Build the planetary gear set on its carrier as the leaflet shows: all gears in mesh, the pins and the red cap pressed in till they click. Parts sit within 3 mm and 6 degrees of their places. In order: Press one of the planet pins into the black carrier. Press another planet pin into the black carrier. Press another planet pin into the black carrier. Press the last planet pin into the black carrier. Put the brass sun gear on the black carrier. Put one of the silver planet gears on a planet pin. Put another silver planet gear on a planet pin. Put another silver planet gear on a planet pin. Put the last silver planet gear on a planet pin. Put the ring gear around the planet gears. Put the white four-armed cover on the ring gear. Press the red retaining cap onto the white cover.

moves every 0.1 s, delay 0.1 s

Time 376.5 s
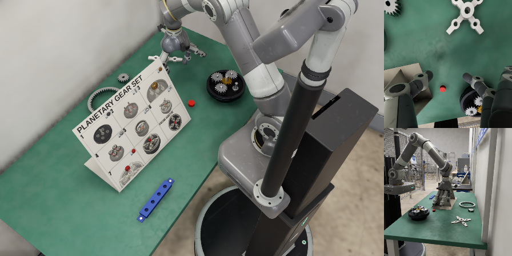C555 R480769523500600500582500557070t500452676i530624658m500546678r470624657e522642453

R450505506500516501500
R451504506501517500500i500503497
R451504505501517500500
R450506505500516501500
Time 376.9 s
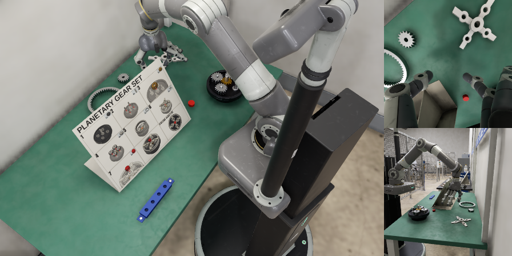C555 R458771525501600499594500534070t500452676i530623659m500546678r470624657e509653454

R451507506500516501500
R451509506501516501500
R453510505501515501500
R458512505500512501500
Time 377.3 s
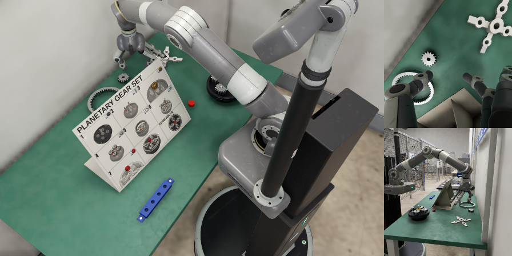C555 R436774528500600499600500509070t500452676i530623659m500546678r470624657e496668456

R465514505500508501500
R478515504501504501500
R490513502
R497507501
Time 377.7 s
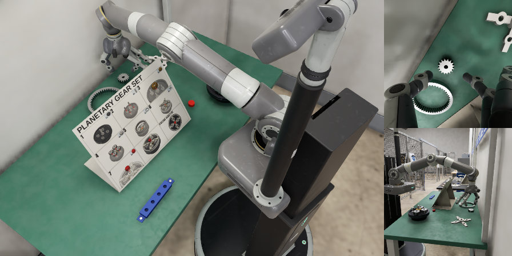C555 R423781529501600499600499498070t500452676i530623659m500546678r470624657e489685460

R499502501500500501500
hold
hold
hold
hold
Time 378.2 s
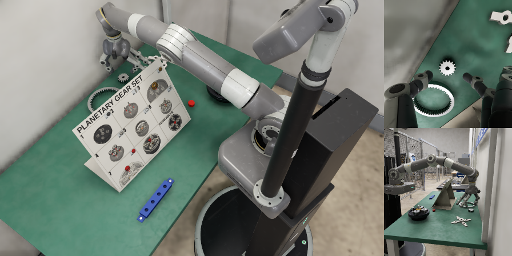C555 R423782529500600500600500498070t500452676i530623659m500546678r470624657e489687461

R501499501
hold
hold
hold
R499507501t500505500i500502498m500495500
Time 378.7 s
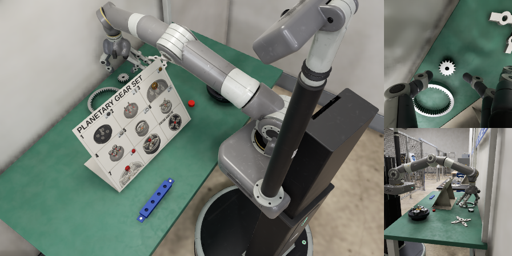C555 R423782530500600500600500498070t500452676i530623659m500546678r470624657e489686461

R499515501
R499521501t500505500m500495500
R500521500501500500500t500505500m500495500
R500518500t500505500m500495500
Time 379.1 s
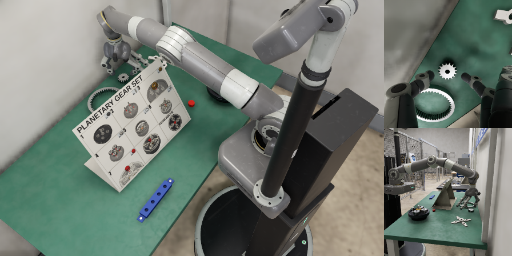C555 R423787530500600499600500498062t500456676i530622660m500542678r470624657e488690462

R500513500t500505500m500495500
R500507500t500505500m500495500
Rt500505500m500495500
Rt500499500m500495500
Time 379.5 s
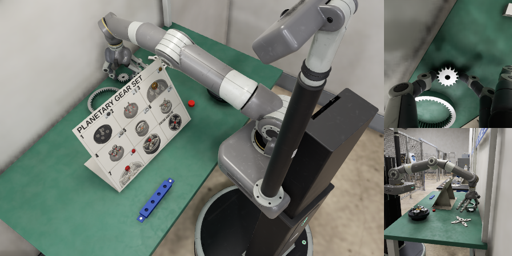C555 R423793530500600500600500498051t500461676i530622660m500536678r470624657e487693462

Rt500501500m500499500
Rt500505499i500502498m500492498r500498502
Rt500510498i500498502m500486496r500493506
Rt500513497i500494505m500482495r500493506
Ri500492506r500492506
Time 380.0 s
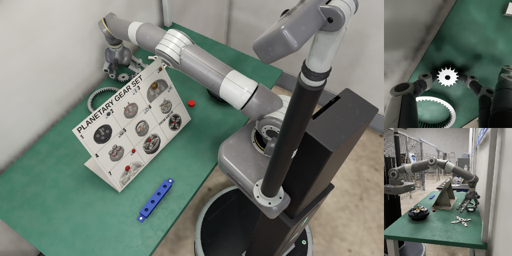C555 R423793530500600500600500498046t500463676i530620662m500533678r470621661e487692462

R501497500t500512497i500492506m500482495r500492506
R502488500i500494504r500492506
R506478499i500498501r500492505
R521474497r500492505
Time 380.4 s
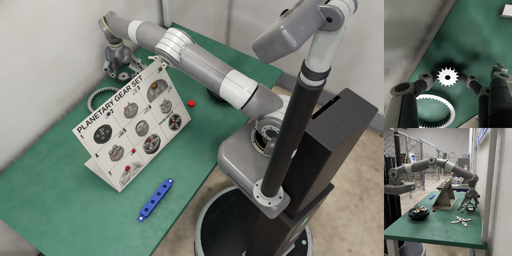C555 R423790530500600500600500498046t500464675i530607671m500533678r470611668e488691462

R538476494i500503498r500492505
R549481492499498499500r500492505
R553488492499496499500
R554493492499492499500
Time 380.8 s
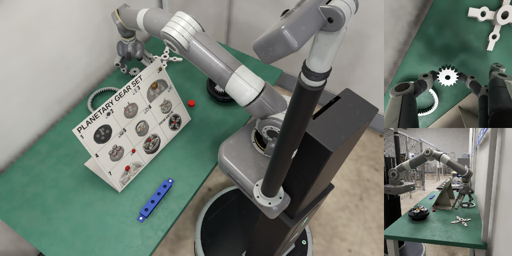C555 R440782527500600500600500501046t500464675i530605672m500533678r470601674e494673457

R554493491500487499500e528463497
R553492491500484499500
R553491491499484499500
R553489490499484499500
